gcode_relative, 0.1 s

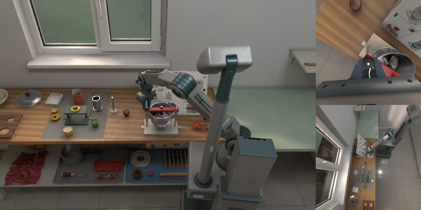R 382 488 182, 0 0 -100, 73 -68 0, 28. Base. Camera -811 312 1272, 74 7 -67, 10 -99 1

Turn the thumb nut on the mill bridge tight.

G91 G1 X0.0 Y0.0 Z0.0 A0.0 B0.0 C0.0 S42.3
